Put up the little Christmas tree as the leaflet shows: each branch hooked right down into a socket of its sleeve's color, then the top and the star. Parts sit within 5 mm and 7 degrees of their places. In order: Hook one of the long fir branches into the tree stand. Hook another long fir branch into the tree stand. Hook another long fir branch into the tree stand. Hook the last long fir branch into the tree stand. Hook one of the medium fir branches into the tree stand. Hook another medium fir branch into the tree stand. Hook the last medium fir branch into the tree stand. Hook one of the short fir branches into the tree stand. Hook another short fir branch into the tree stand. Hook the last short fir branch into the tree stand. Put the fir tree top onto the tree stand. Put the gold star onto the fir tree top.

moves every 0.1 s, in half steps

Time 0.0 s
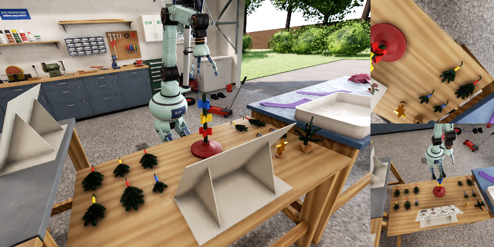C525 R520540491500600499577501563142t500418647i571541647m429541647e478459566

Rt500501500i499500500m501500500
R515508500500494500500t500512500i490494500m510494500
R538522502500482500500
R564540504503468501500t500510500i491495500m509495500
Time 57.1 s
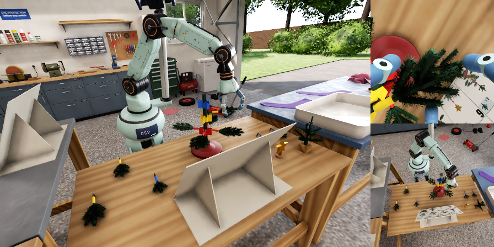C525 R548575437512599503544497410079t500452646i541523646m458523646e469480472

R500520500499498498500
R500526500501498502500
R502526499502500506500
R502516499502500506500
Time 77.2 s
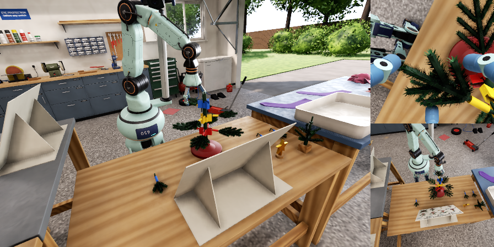C525 R505571468496599511543512410079t500452646i541523647m459523646e439461488

R507510484
R505508491
R503510497
R501512497
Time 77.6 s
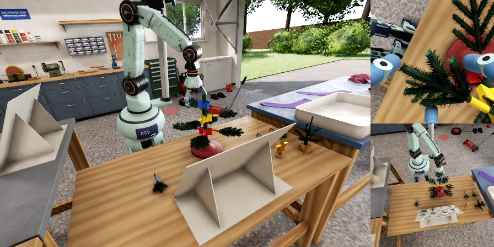C525 R506573466496599511543512410079t500452646i541523646m458523646e441462486

R500512500
R500510500
R500506500
hold
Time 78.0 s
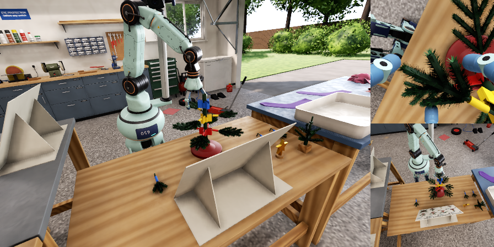C525 R506575466496599511543512410079t500452646i541523646m458523646e442462486

hold
hold
R499500503
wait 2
R500510500
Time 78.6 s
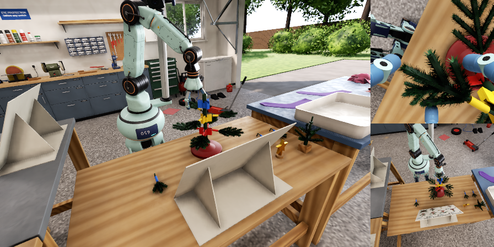C525 R506575466496599511543512410079t500452646i541523646m458523646e442462486

R500520500
R498526501496498500500
R498526501492498497500
R499516503
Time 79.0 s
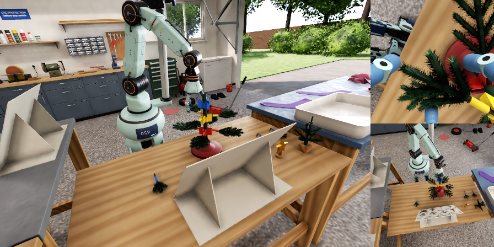C525 R505581466497600508544509411079t500452646i541523646m458523646e444463485

hold
R500500500
hold
Rt500506499i493495499m508495499
R500502500t500502500i498498500m503498500
Rt500499500i501501500m499501500
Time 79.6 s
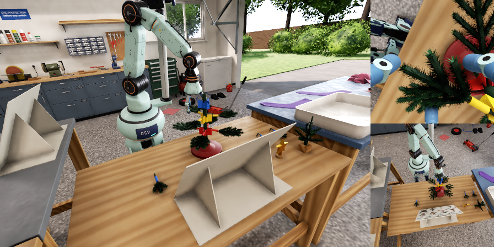C525 R505581467498600508544508410079t500452646i541523646m458523646e444463485

Rt500497500i503502500m497502500
R500496500t500495500i504503500m495503500
R500476500t500491500i508505500m493505500
R500456500t500494500i506504500m495504500
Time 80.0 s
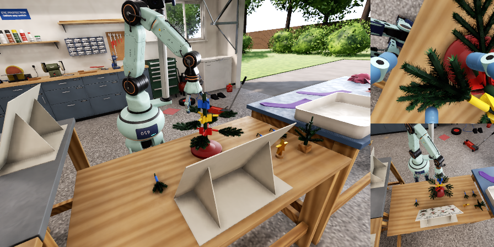C525 R505580467497600508544508410087t500448647i544525646m455525646e443462486

R498450501t500497500m497502500
R500454500
R502472499
hold
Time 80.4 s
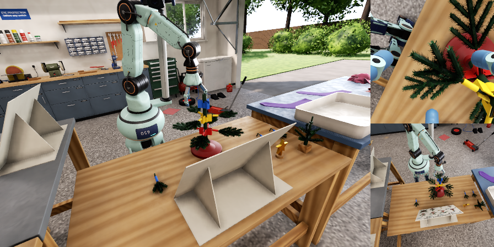C525 R505570467498600508544508410098t500443647i549528646m451528647e438461488

R500500500
hold
R497498499t500507500i494497500m506497500
R486488493500504500500t500502500i498499500m502499500
R471478482498510501500t500505500i494496500m506497500
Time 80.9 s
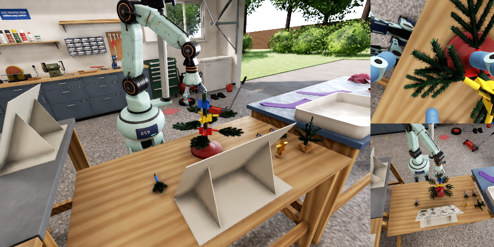C525 R504569466498600508543508410091t500447647i546527646m454526647e437460488

R442480463498518501500t500503500m504498500
R415492444499526503500t500509500i495497500m505498500
R408502427497532503500t500504500i495498500m504498500
R412510417497534503500t500505500i495498500m504498500
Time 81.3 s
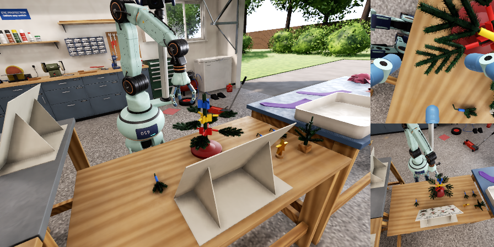C525 R488567454498600507526507404080t500453647i542524646m458524647e428458492

R422518408497534503500i497498500m503498500
R432524400495536504500t500506499i493496499m507496499
R442530394495536504500t500502500i498498500m502499500
R450536391495536504500t500505499i493496499m507496499
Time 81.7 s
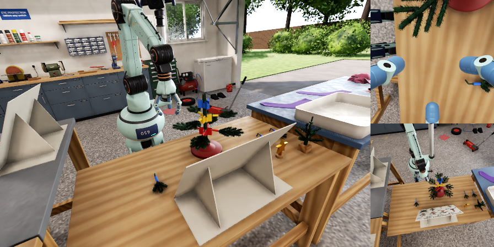C525 R473571433498600506499506400069t500457646i536521646m463521646e431460486

R460542389494534502500t500498501i502501501m498501501
R468546388494534502500
R474552388494534502500
R479556388494534502500t500499500
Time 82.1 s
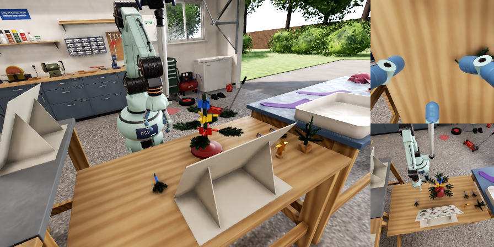C525 R466581408499600505473504404071t500456647i537522647m462522647e437467469

R484562390496532501500
R489568392496530501500
R492574400494528502500
R495582407494526502500
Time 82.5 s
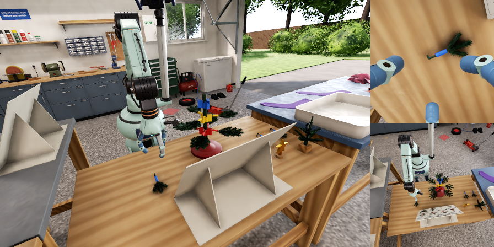C525 R463595385498600503452502412072t500456647i538522647m462522647e441481449

R497596428496522500500
R499604451497514499500
R500592472497508499500
R502570488
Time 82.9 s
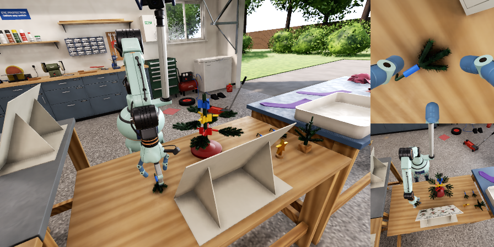C525 R462616374499600503442502419072t500456647i538522647m462522647e444496435

R501538497
hold
R500500500498500501500
hold
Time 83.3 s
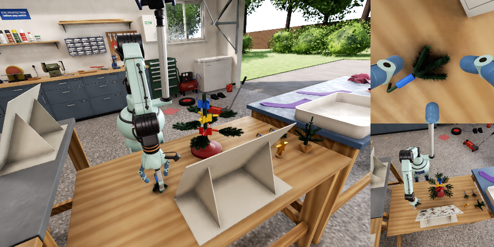C525 R462621373499600502442501419072t500456647i538522647m462522647e445499434

hold
R500518500
R500536500
R501542497
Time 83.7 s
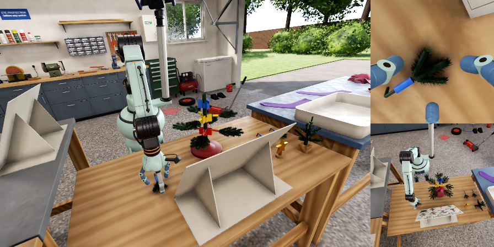C525 R462624373498600502442500419072t500456647i538522647m462522647e445501432

R500538500
R500522500500502500500
hold
hold
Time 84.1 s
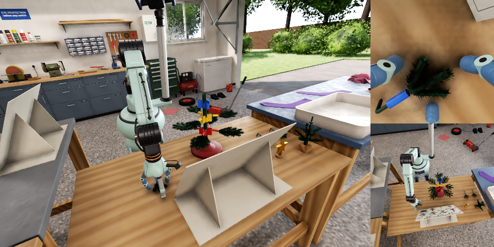C525 R462630373498600502441501419072t500456647i538522647m462522647e446505431

hold
Rt500512500i489494500m511494500
hold
Rt500512500m510494500
Rt500504499i495497499m505497499
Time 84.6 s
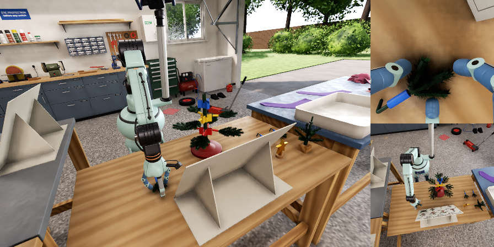C525 R462630373498600502441501419055t500465647i531518647m469518647e446505431

Rt500506498i491495497m509495497
Rt500508497i488493496m512493496
Ri489493496m511494496
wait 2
R500470500
